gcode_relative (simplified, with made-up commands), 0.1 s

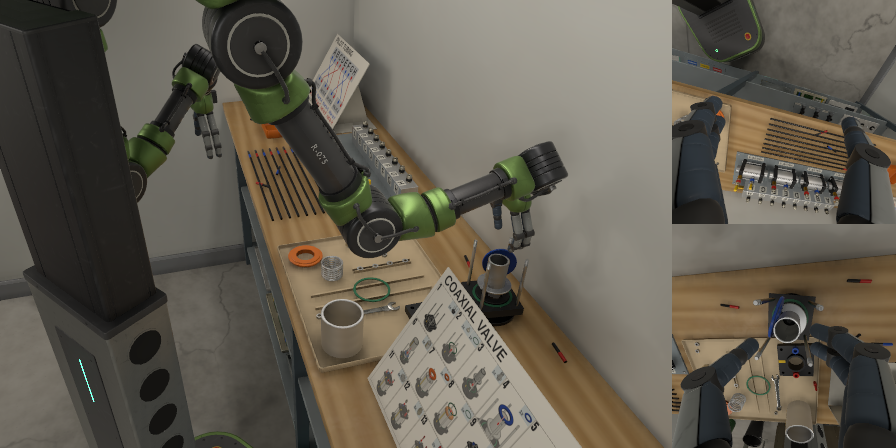R 581 -460 1081, 15 1 -99, -57 -82 -9, 57, tips 0 -37 145, 12 36 147, -12 37 147. L 414 319 1137, 0 0 -100, 42 91 0, 126, tips 0 75 145, 12 -74 147, -12 -74 147. Base. Camera -461 -785 1780, 66 51 -55, 61 -79 1

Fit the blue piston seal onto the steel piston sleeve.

T1 G91 G1 X0.7 Y0.9 Z-1.6 A-3.6 B-1.2 C7.0 S35.4
T1 M100 (thumb) 0.0 3.2 0.0
T1 M100 (index) 0.0 -3.1 0.0
T1 M100 (middle) 0.0 -2.9 0.0
